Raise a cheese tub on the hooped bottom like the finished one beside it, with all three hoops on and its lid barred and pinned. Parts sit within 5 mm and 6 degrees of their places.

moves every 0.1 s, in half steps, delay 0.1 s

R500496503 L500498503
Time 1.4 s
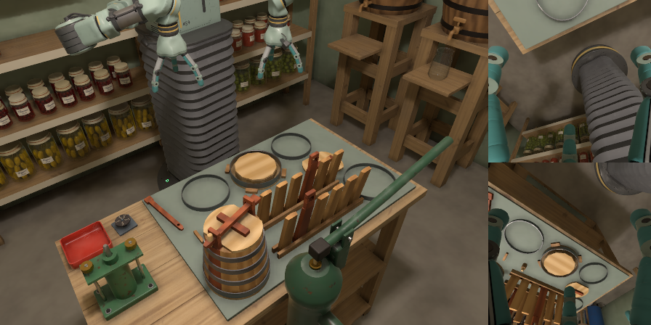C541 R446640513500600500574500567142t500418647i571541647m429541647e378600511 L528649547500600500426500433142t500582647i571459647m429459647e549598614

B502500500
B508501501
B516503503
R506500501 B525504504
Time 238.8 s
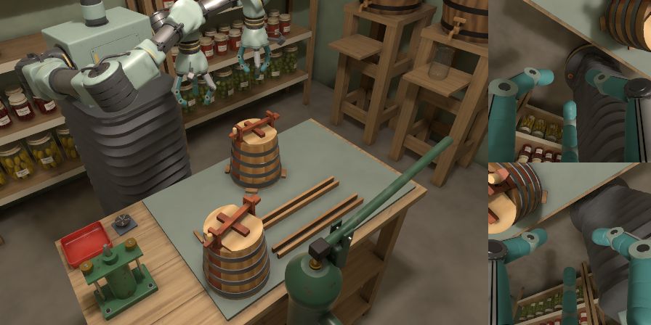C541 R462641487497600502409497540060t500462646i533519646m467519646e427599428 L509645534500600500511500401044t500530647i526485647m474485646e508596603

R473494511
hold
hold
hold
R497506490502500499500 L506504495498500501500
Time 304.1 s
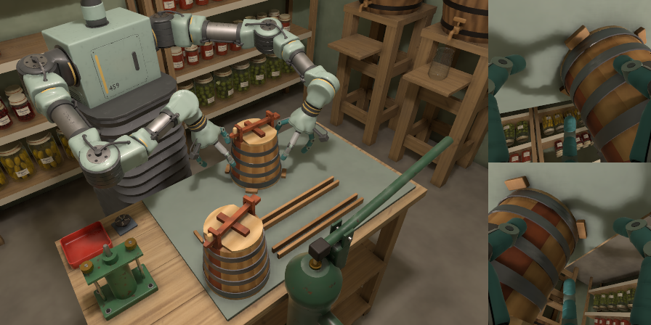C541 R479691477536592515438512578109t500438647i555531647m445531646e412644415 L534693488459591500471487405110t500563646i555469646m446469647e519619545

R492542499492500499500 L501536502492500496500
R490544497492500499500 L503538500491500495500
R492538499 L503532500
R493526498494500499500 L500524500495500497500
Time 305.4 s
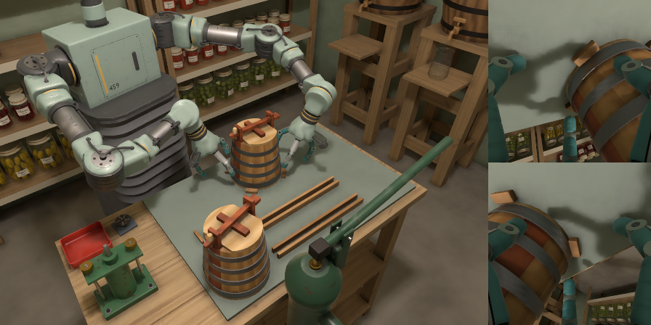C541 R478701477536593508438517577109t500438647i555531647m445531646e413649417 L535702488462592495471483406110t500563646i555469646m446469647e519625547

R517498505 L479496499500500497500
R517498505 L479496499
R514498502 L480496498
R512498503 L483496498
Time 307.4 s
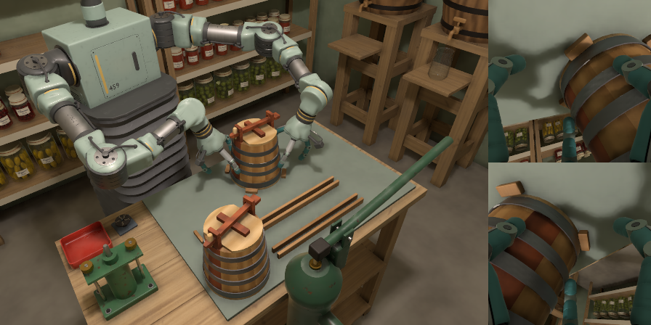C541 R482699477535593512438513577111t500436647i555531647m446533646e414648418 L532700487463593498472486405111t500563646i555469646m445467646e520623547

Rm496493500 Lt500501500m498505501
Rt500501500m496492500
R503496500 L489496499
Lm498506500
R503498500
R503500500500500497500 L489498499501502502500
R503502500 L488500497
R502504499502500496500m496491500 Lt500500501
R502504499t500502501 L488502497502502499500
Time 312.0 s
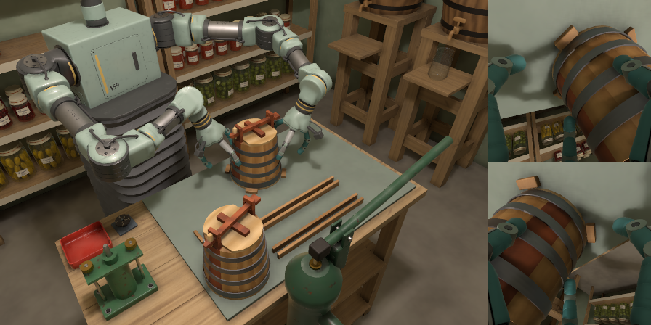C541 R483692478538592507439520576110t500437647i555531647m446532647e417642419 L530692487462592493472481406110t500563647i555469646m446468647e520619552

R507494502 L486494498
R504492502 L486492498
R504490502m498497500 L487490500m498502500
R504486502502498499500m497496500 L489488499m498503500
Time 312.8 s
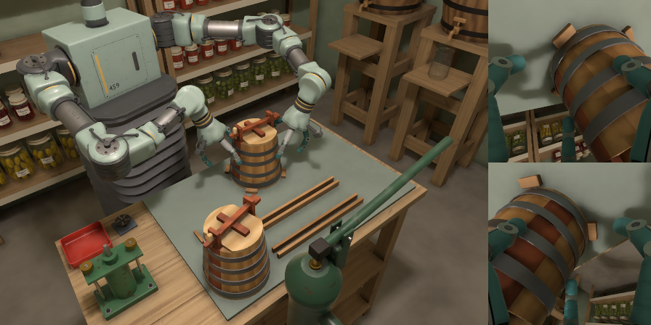C541 R483691478538592508439518577110t500437647i555531647m447534646e417641419 L530691487462592494472482406110t500563647i555469646m446467647e520618552

R500488500507500499500m496493500 L492494499507502502500
R500490500507500499500 L492494499507502502500
Rm496493500
R502494499 Lt500499500m497505499
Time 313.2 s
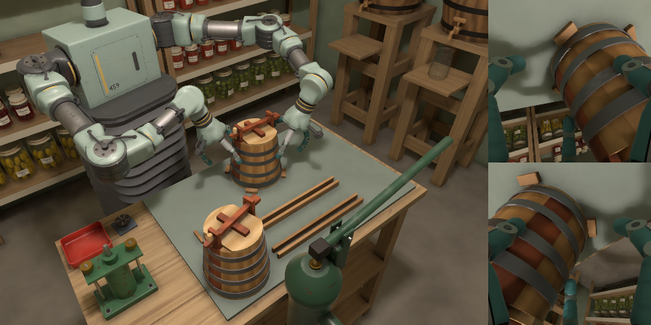C541 R483690478537592511438515577110t500436647i555531647m446533646e416642418 L530690487461592497472485405111t500564647i555469646m446467647e520618550

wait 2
Rm497493500 Lm497505500
Lm497506500
Rt500501500m497492500 Lt500498500
hold
Lm498506501
L490498497
R503498500 L490500497
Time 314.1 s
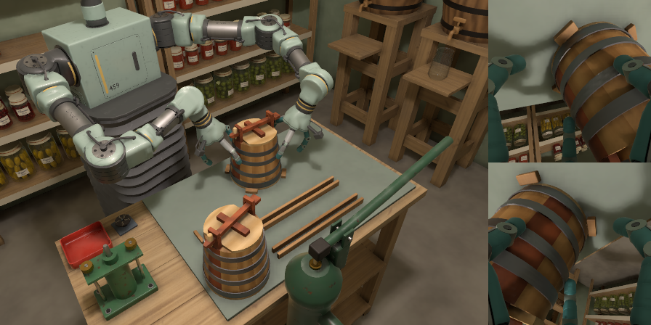C541 R483689478537592512438515577111t500436646i555531647m446532647e416642418 L530690487461592498472486405111t500564646i555469646m445468646e520618549

R503500500m496491500 L490502497
R503502500 L490504497
R503502500500500500500t500502501 Lt500498501m498507500
R502502499 L489502499t500497501
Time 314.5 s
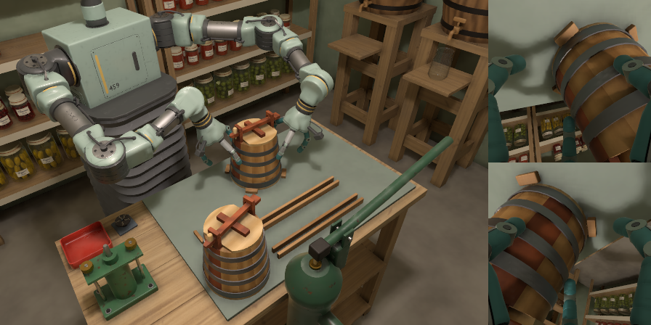C541 R483690478537592512438515577111t500436646i555531647m445532647e416643418 L530691487461592498472486405111t500564646i555469646m445468647e520618548

L489500499
Rt500502500m497491500
R503498500
L492498499
R497498500t500503500 L494498499
R482496499 L509498505t500497500m498508500
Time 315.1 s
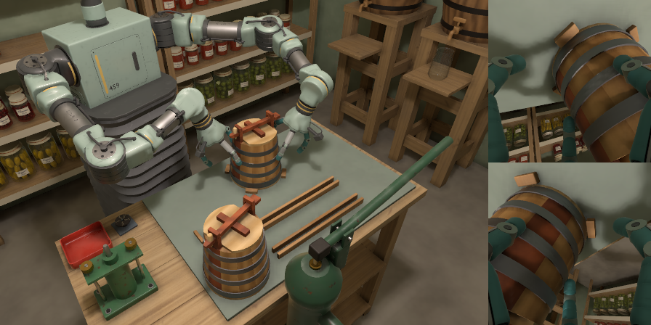C541 R483691478537592513438514577111t500436647i555531647m445532647e416643418 L530691487461592498472486405111t500563647i555469646m445468647e520618548

R466496499 L523498510
R466496499 L524496511
Rt500501500m500494500 Lt500499500m500504500
Rt500499500m503504500 Lt500502500m502496500
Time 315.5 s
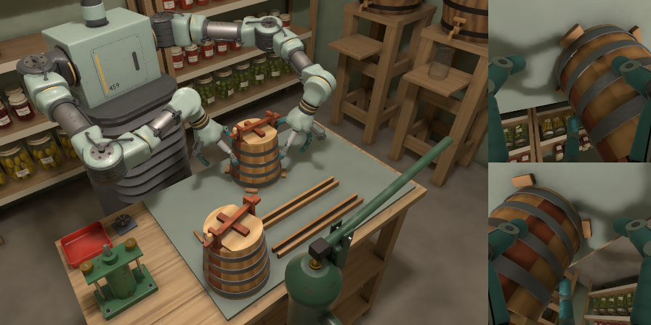C541 R480690478537592512438515577109t500439647i555531647m442524647e414643416 L533692488460592498472485405108t500561647i555469646m443475647e520619547

Rt500498500m503507500 Lm502494500
R496498501m503508500 Lm502494500
hold
L497496502
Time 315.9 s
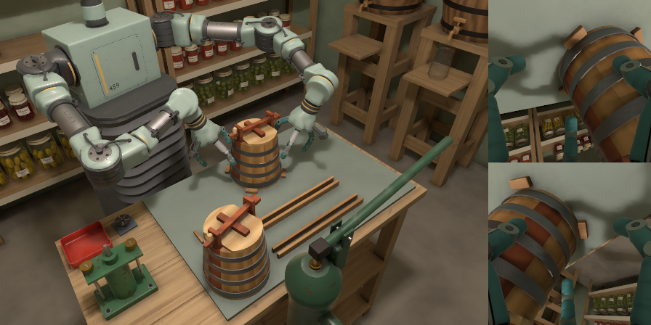C541 R479690477537592512438515577109t500438647i555531647m445529647e413643416 L534691488460592498472485405109t500562647i555469646m445470647e520619547

R496494495498496501500 L497492505502496499500m500499500
R498488491498492501500 L496488508500492497500
R501478482497484505500 L495478517502484493500
R503472475495476507500 L491470525503476490500
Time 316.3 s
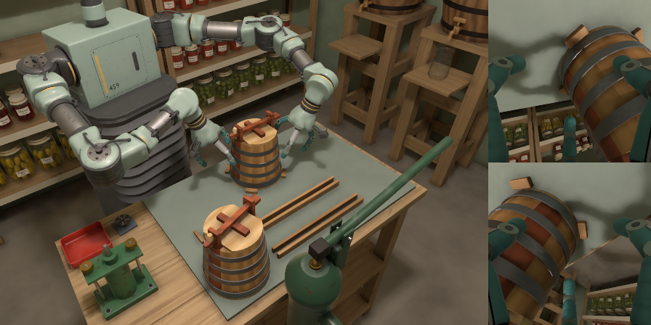C541 R479690477536592513436515576109t500437647i555531647m446531647e413643416 L534691489461592497474486405110t500563647i555469646m446469647e520618548

R508464468493468511500 L487462528503470488500
R512462467493464511500 L481458531503466488500
R518460468493464511500 L476456527503464488500
R522462473495464509500 L473458524501466489500e499472560
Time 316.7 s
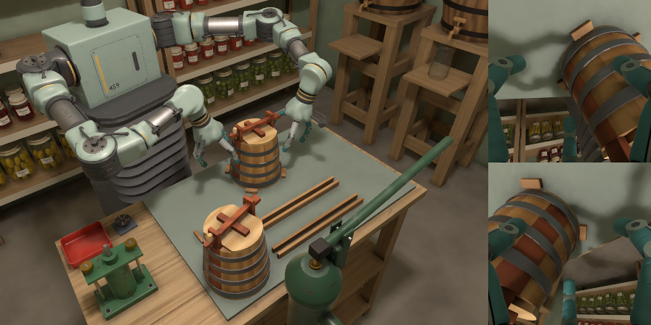C541 R480685472529595515425513564109t500437647i555531647m446531647e414637414 L533686493467594493487489401110t500563647i555469646m446469647e521615557

R521468478496470508500 L475466520501472492500
R518476484498478507500 L478474515499478493500
R510484490
L491490505
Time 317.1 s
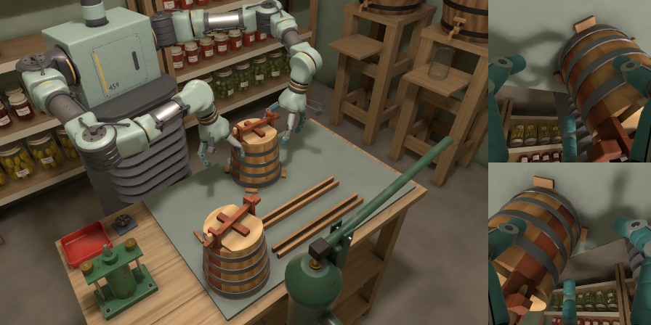C541 R483681469522596517415511552109t500437647i555531647m446531647e416630414 L530681496473596489502489401110t500563647i555469646m446469647e521611566

R499494498500498500500
hold
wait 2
R500498500 L493496498502500499500
R502498503 L489498496
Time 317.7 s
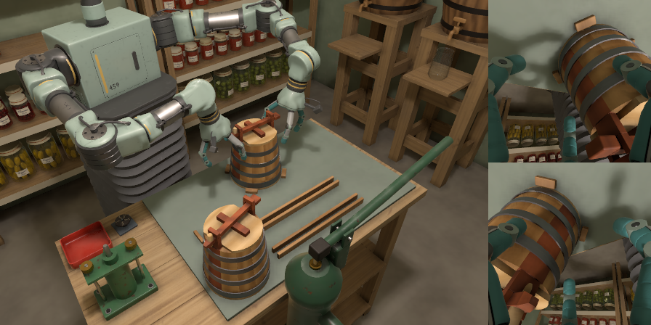C541 R484680469522596517414511550109t500437647i555531647m446531647e416629415 L529681496474596489504489401110t500563647i555469646m446469647e520610568

R509498505 L484498492
R512498508500498500500 L480498491
R513498510 L478498489
R513496510 L480496491
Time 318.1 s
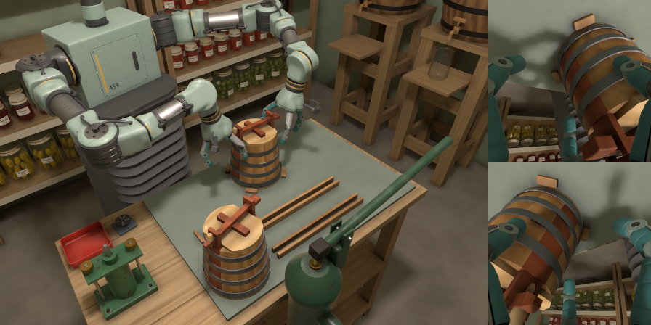C541 R485681469522596517414510550109t500437647i555531647m446531647e417629415 L528681495474596489504490401110t500563647i555469646m446469647e520610567

R510496510 L483496491
R508496507 L485496494
R505496503 L486494496
R502494503502500499500
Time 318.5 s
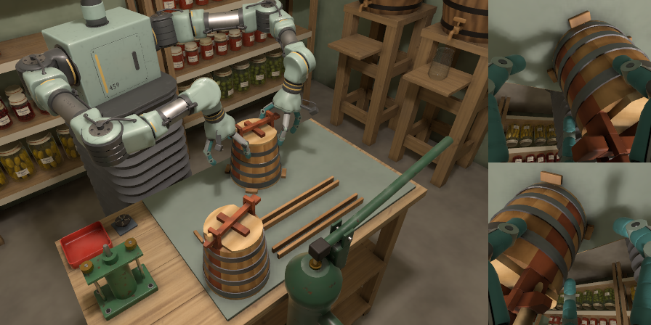C541 R487680470521596517414510550109t500438647i555531647m446532647e419628417 L526681494475596489504490401110t500563647i555469646m446467647e520610567

R502492503 L490490497
R501488504t500499500m498498500 L490488497501502502500m498502500
R500488503m498497500 Lt500501499
R500486503502498499500t500498500 L492488499502502503500m498503500
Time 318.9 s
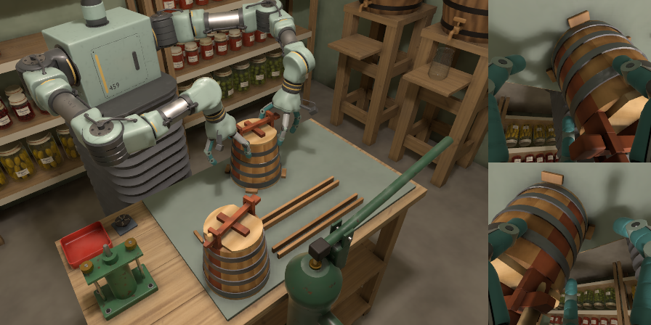C541 R488680470521596518414510550109t500438647i555531647m447534647e419628417 L526680493475596489504490401110t500562647i555469646m447467647e520610567

R498488501503498500500m497496500 L492490499504502502500
R498490501504498502500 L493490498505502503500t500501500m497504500
R498490501504500502500m497495500
R498492501504500502500m497495500 Lm497505499
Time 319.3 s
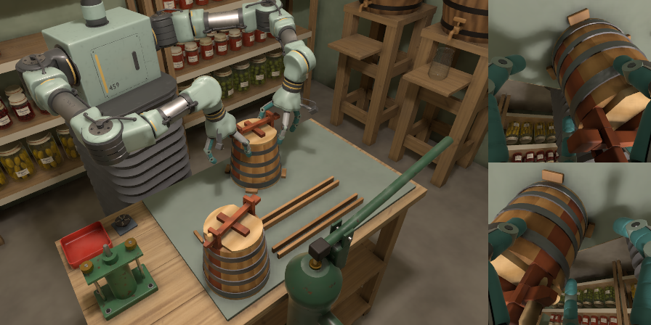C541 R488679470521596519414509550110t500437647i555531647m447533647e419628417 L526679493474596491504492400110t500563646i555469646m446467647e520609566

Rm497495500
Rm497495500 L493496498501500502500
Rm496495500 Lm497505500
Rt500500499
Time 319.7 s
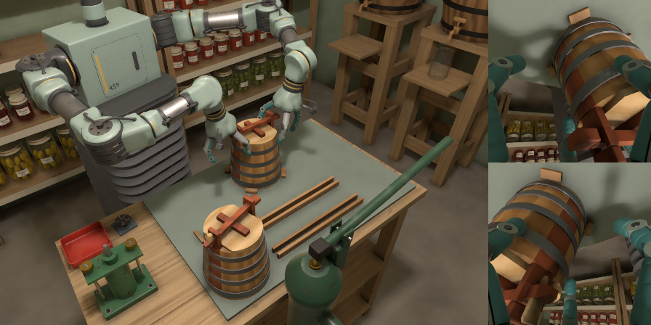C541 R487678471519596520414507550110t500437647i555531647m446532647e419628417 L526679493473596492504493400111t500564646i555469646m446467646e520609565

L492496499t500500501
hold
Lm496505500
R501498502 L493498498t500499500m496506500
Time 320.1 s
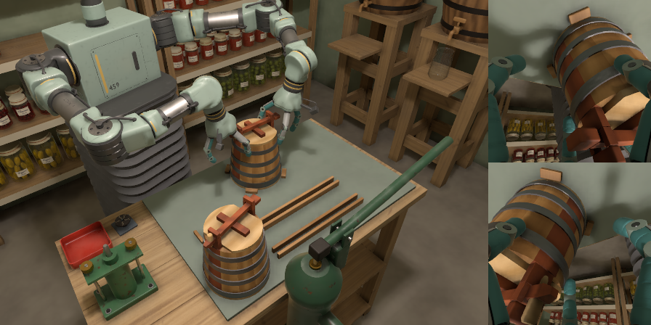C541 R487678470519596520414507550111t500437646i555531647m445532647e419628417 L526679494473596492504493400111t500564647i555469646m446468646e520609565

R500500500502500499500 L494500499
R500504500t500500501m497495500 L494504499501500502500t500498500
R498506501 L494508499
R498506501500500500500 L493508498
R498506501 L493506498501500502500
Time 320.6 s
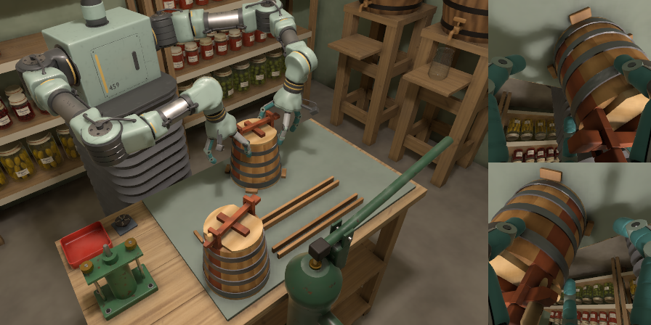C541 R487679470519596521414506550111t500436646i555531647m445532647e419628417 L526679494473596493504494400111t500564647i555469646m445468646e520609564

Rt500501500 L493504498t500498500m497506501
R496502501m498495500 L496502501
R484500492t500502500 L507502509m498506501
R470500485m498495499 L521500519t500498500
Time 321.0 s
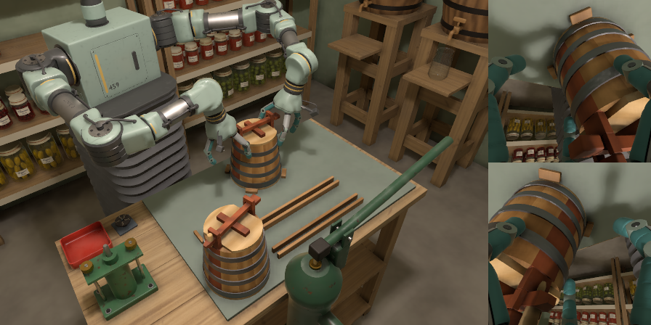C541 R487680470519596521414507550111t500436647i555531647m445532647e419629417 L526680494472596493504494400111t500564647i555469646m445468647e521610564

R469498484 L522500518
R476498489 L516498513500500500500
R486496496501500502500t500499500m502503501 Lt500501500m503497499
Rm502504501 Lm503495499
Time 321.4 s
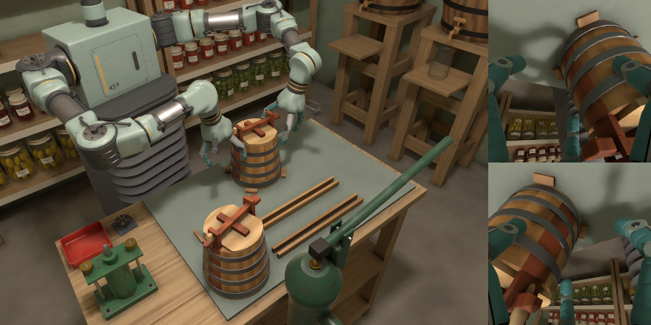C541 R484680468519596521414507550109t500438647i555531647m443527646e416629414 L529681496472596493504494400110t500562647i555469646m442474647e521610565

Rm502504501
Rm501502500
R496498501 Lm500499500
R492502503499504498500 L500500497500504500500
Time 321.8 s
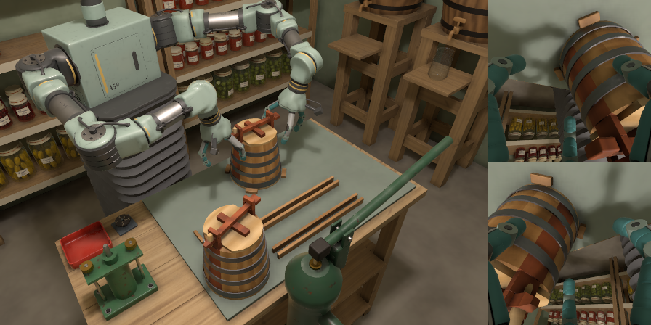C541 R483680468519596521414506550110t500437647i555531647m445531647e416629414 L529681496471596493504494400110t500563647i555469646m445469646e520610565

R489508506499510496500 L505506493498508501500
R482518512497518492500 L511516488495518504500
R476528519496526488500 L518526484492524506500
R474536525496532485500 L520534477489532509500
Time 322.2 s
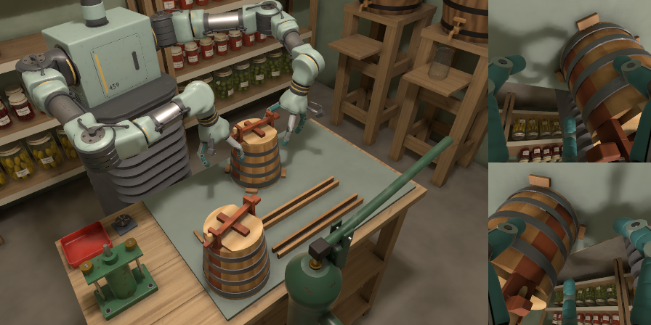C541 R482682469522596519416508554110t500437647i555531647m445531647e415630414 L530682495470595494499493400110t500563647i555469646m445469646e521611563

R475540530498536484500 L519538472487534510500
R481540531498536484500 L514538469486536508500
R485538532499534483500 L508536471486534508500
R491530530499528486500 L503530475489528506500
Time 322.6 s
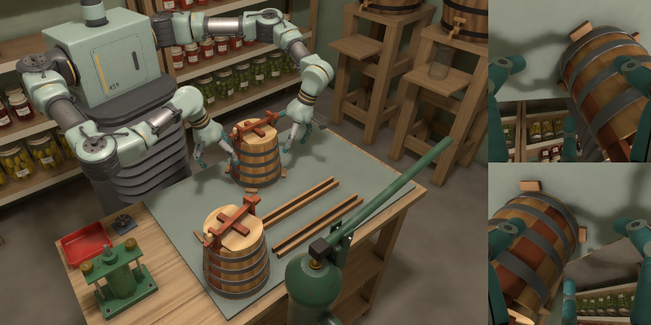C541 R479689474533594512430516570110t500437647i555531647m445531647e413638414 L534689490463593493480485403110t500563647i555469646m445469646e521616554

R493522523500522487500 L499522480491520505500
R495512517
hold
hold
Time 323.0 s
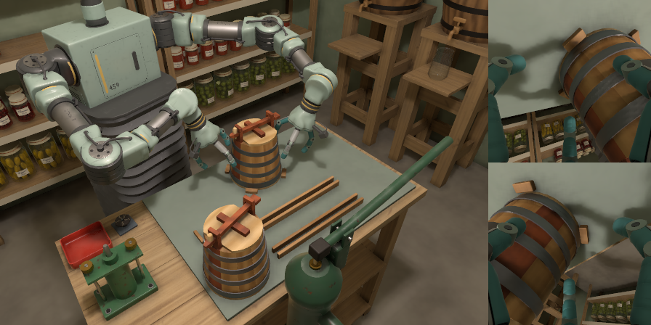C541 R479692477539592508438520576110t500437647i555531647m445531647e414642416 L534692488461592493472481406110t500563647i555469646m445469646e520619550

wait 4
R497498500
R499500498
hold
hold
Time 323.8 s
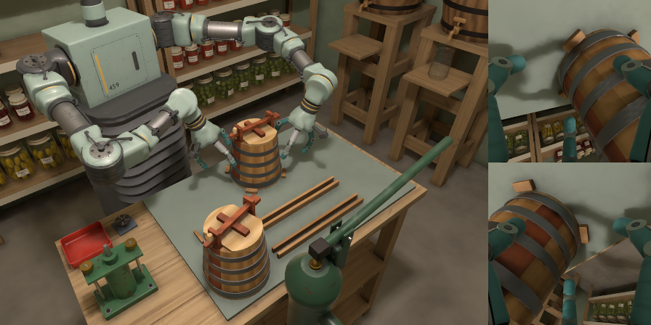C541 R479692477539592508438520576110t500437647i555531647m445531647e414642416 L534692488461592493472481406110t500563647i555469646m445469646e520619550

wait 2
R498496501 L494496499
R504496502 L489498499500502500500
R510496503500502500500 L483498498
R514496504 L479498496
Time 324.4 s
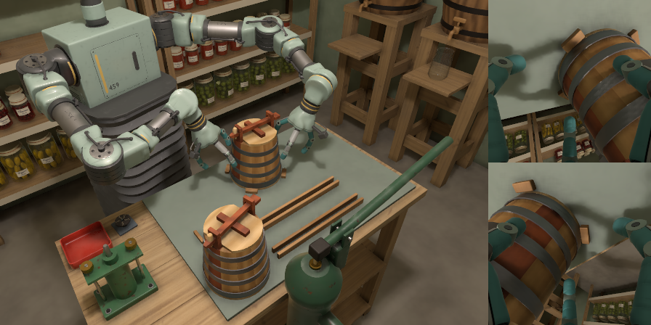C541 R480692477539592508438520576110t500437647i555531647m445531647e414642416 L534692488461592493471481406110t500563647i555469646m445469646e520619550

R517496505 L476496496
R514496504 L478496495
R512498503 L479496496
R510498503 L483496498
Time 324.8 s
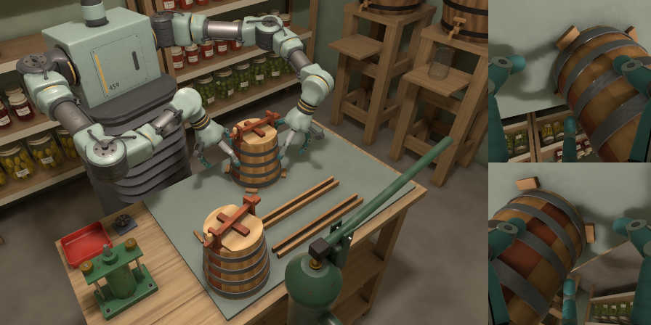C541 R482692477539592508439520577110t500437647i555531647m446531647e416642418 L531692487461592493471481406110t500563647i555469646m445469646e520619550

R508496501 L486496498
L487496500
R504492502 L487494500
R504490502m498497500 L490492500
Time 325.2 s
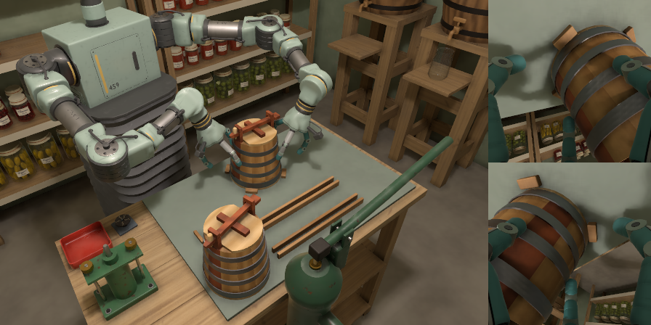C541 R483692477539592508439519577110t500437647i555531647m447534647e417642418 L530692487461592493472481406110t500563647i555469646m446467646e520619551

R502488503 L490490500m499502500
R501488502m497496500 L490488500
R501486502502498499500m497495500 L490488500501502502500
R503488500503498500500m496495500 L490490500504502502500t500501500m498503500
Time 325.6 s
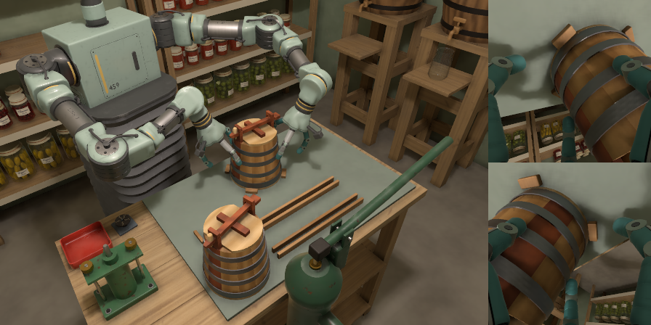C541 R483691478539592508439519577110t500437647i555531647m447534646e417641419 L530691487461592493472481406110t500563647i555469646m446467646e520618551

R502488499504498499500m496494500 L493492501
R502488499506500501500 L492494499507502502500m498504500
R502488499507500499500m496494500 L492496499507502502500
R500490500507500499500m496493500 L492496499507502502500
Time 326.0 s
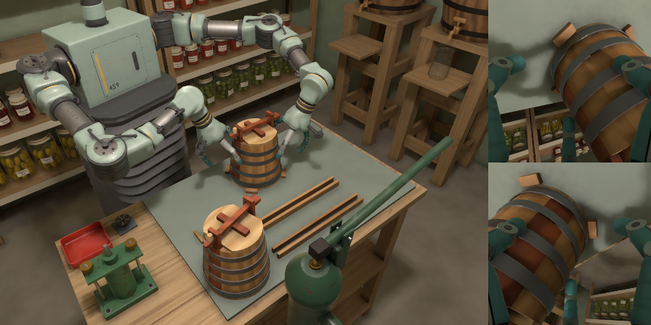C541 R483690478538592510439517577110t500437647i555531647m446533646e416641418 L530690487460592495472483406110t500563647i555469646m446467646e520618550

Rt500501500 L492496499506502501500
R500492500504500499500m496493500
Rm496493500 L492496499503502500500m498504500
hold
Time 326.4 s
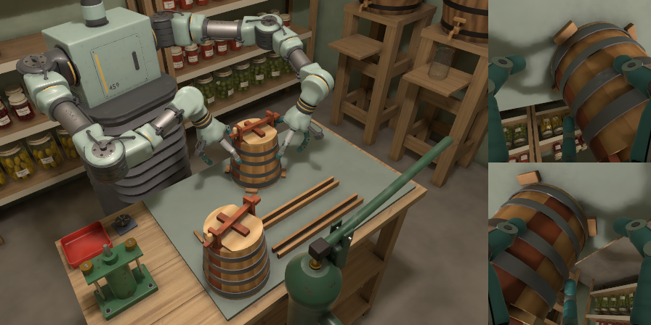C541 R483689478538592513438514577111t500437647i555531647m445533647e415642417 L530690487460592498472486405110t500564647i555469646m446468646e520617548

Rm497492500 Lm497504500
Lm497505501
Lt500499500
hold
Lm497505500
R502498499m498492500
hold
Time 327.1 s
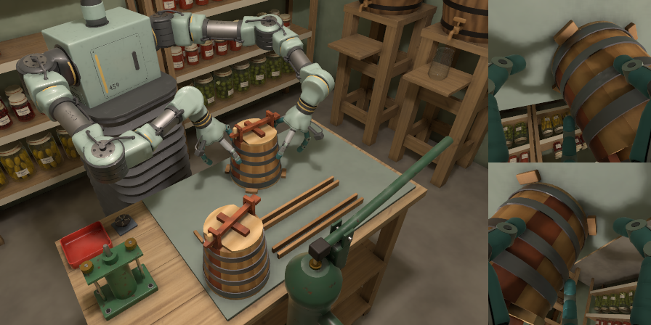C541 R483689478538592513438514577111t500437646i555531647m445532647e415642417 L530690487460592499471486405111t500564646i555469646m446468647e520617547

R502500499m498491500 L492500499
R502502499
R502504499 L492502499t500498500
R502504499 L490502497m497505499
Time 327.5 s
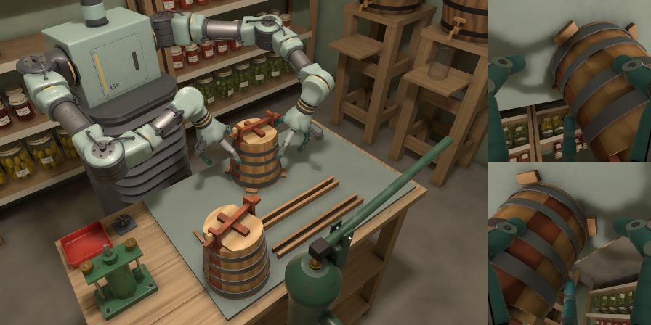C541 R483690478538592513438514577111t500436646i555531647m445532647e415642417 L530690487460592499471486405111t500564646i555469646m446468647e520617547

R502504499502502499500 L490502497502500499500
Rm498491500 Lt500498501
R502500499t500502501 L490500500
R502498499500500497500
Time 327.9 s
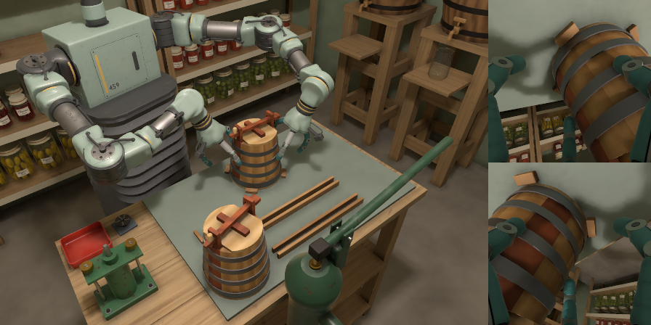C541 R483691478538592514438514578111t500436646i555531647m445532647e415643417 L530691487460592499471487405111t500563647i555469646m445468646e520618547

L493498501
R497496500t500503500 L496498501m497506500
R482496499 L511498507t500498500
R468496498m499491500 L524498511
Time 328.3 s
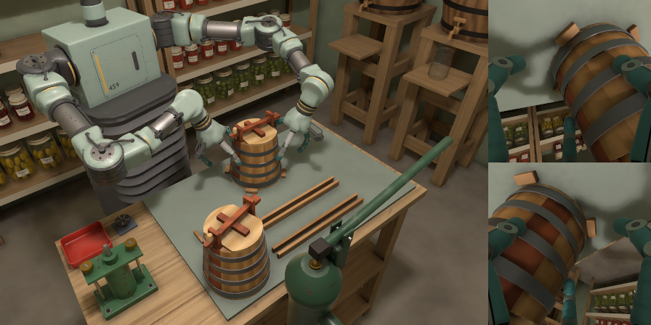C541 R483691478538591514438514577111t500436647i555531647m445531647e414644417 L530691487461592499471487405111t500564647i555469646m445469646e520618547

R465498497t500503500 L526498513
Rt500501500m500494500 Lm501501501
Rt500499500m502504500 L505496503t500501499m503496500
Rt500498500m502508500 Lm503495500
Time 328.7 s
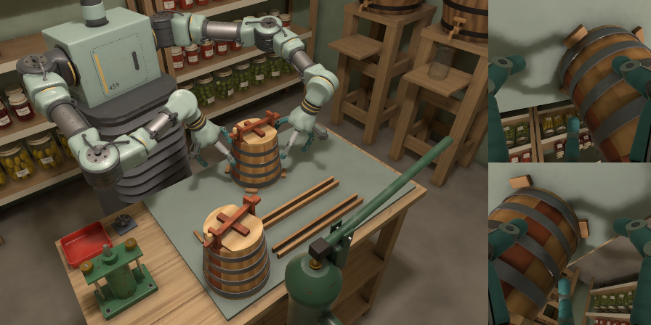C541 R479691477539591514438514578108t500439647i555531647m443523647e412644415 L534691488460592499471487405109t500562647i555469646m443472647e519618546

Lt500501500m502496500
hold
Rm500502500 L498496501
R490494497 L504494502
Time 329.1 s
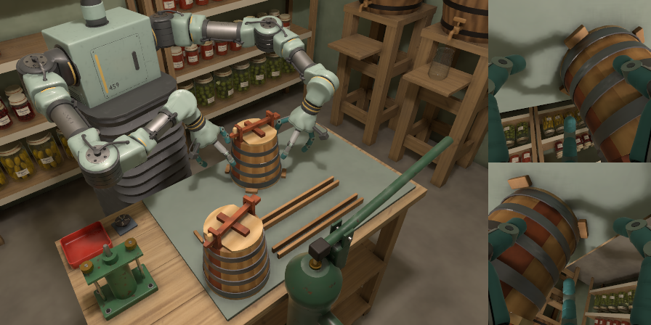C541 R479691477538591514438514578109t500437647i555531647m446531647e412644415 L534691488460592499471487405110t500563647i555469646m445469647e519618546

R482490496 L511490504
R468484495 L525484506
R455476492 L537476509
R444462491498500504500 L547462511499500496500
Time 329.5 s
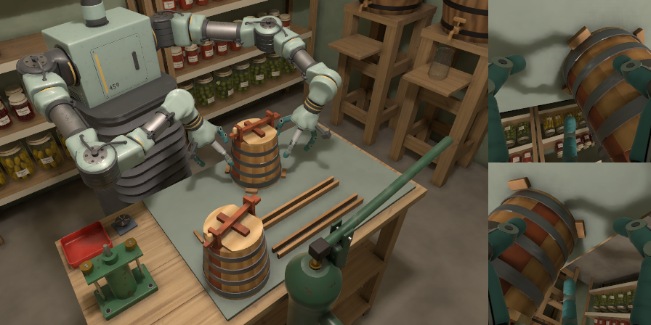C541 R475689477539591514439514578110t500437647i555531647m446531647e410643413 L538690489460592499471487405110t500563647i555469646m445469647e519618544

R440448489496500508500 L553448512501502492500
R441430490496500514500 L551430513502502486500
R444416491494500518500 L547414511501500482500
R450404491493500521500 L543404509501500479500
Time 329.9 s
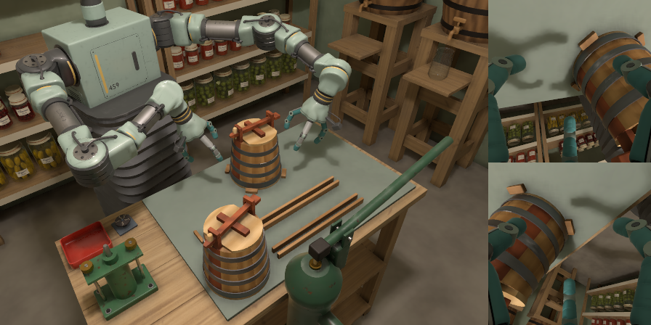C541 R468682475535593512438513577110t500437647i555531647m446531647e409638411 L545683490464593500470488405110t500563647i555469646m445469647e519615542

R453398492493500523500 L540396509501500476500
R455396495491500525500 L537396509501500476500
R457402494491500525500 L535400508501500476500
R463418496492500519500 L526416507499500480500
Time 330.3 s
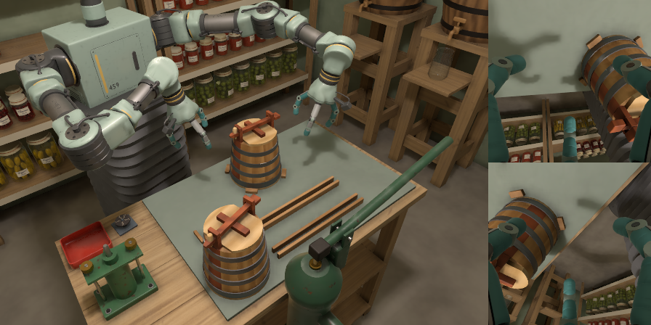C541 R461668474524597509437509577110t500437647i555531647m446531647e411624410 L552668491475597500469492405110t500563647i555469646m445468647e518605543

R472438497494500515500 L519436508500500484500
R483462498 L509460505
hold
R494490499
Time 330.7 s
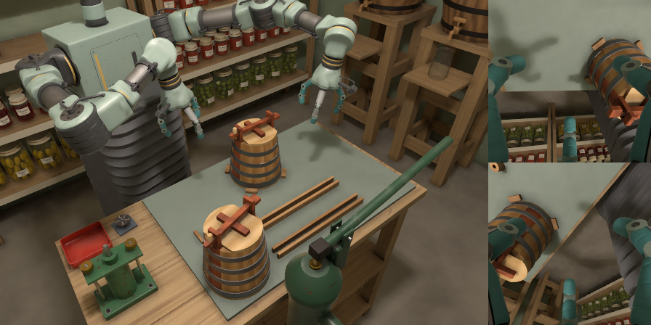C541 R457659473516599505436506577110t500437647i555531647m446531647e413614411 L556659492483599500469494405110t500563647i555469646m445469647e517598544

hold
hold
hold
hold
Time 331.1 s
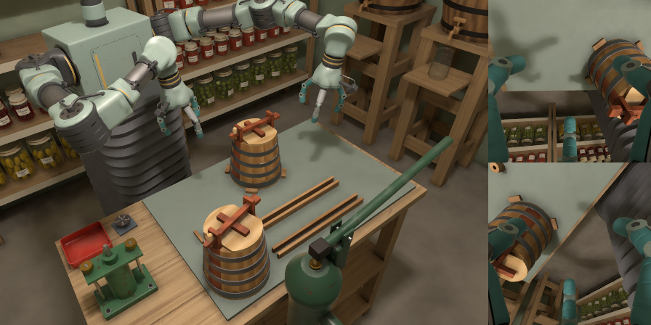C541 R457658473516599505436506577110t500437647i555531647m446531647e413613411 L557659492483599500469495405110t500563647i555469646m445469647e517598544

hold
hold
hold
hold
